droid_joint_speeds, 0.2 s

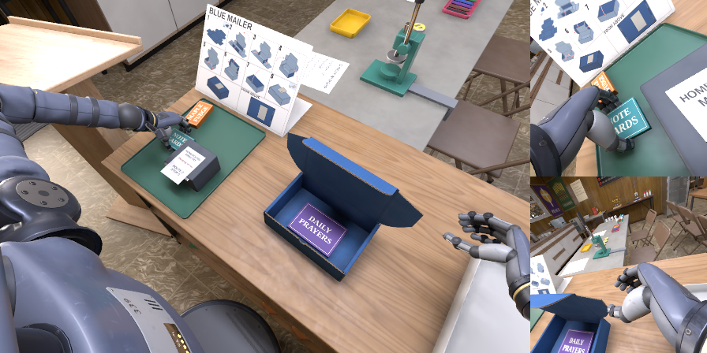R joints 43 55 -37 93 93 -45 36, 615 -220 245, 3 82 -57, 100 -4 0, 37, tips 15 21 125, 21 73 125, 4 73 125, -12 73 121, -27 75 110. L joints 34 93 -76 98 43 -16 57, 414 553 20, 2 0 -100, -98 -20 -2, 68, tips 16 0 124, 21 -83 126, 4 -83 126, -13 -82 122, -28 -105 102. Torso joints 719. Base. Camera 213 -135 794, 34 41 -85, 73 -68 -4

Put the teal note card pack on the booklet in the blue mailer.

[0.00, 0.00, 0.00, 0.00, 0.00, 0.00, 0.00, 0.62, 0.000, 0.000, 0.000, 0.000, 0.000, 0.000, 0.000, 0.000, 0.000, 0.000, 0.000, 0.000, 0.000, 0.000, 0.000, 0.00, 0.00, 0.00, 0.00, 0.01, 0.00, -0.01, 0.47, 0.001, -0.062, -0.005, 0.000, 0.031, -0.005, 0.000, 0.014, -0.002, 0.000, 0.005, 0.000, 0.001, -0.006, -0.005, 0.000, 0.000, 0.000, 0.00]
